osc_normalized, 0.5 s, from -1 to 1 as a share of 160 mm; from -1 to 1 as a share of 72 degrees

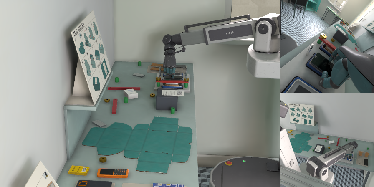R 561 -105 32, -6 3 -100, -12 99 4, 17, tips 17 22 105, 17 75 105, 7 33 70, -8 29 64, -17 31 57. Base. Camera 271 2451 941, 17 -91 -37, -98 -19 0

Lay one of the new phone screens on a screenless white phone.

[0.000, 0.000, -0.029, 0.007, 0.000, 0.007, 0.96, -0.005, -0.021, 0.008, -0.005, 0.024, 0.011, 0.000, 0.000, -0.006, 0.000, 0.000, 0.000, 0.000, 0.000, 0.000, 0.000, 0.000, 0.000]
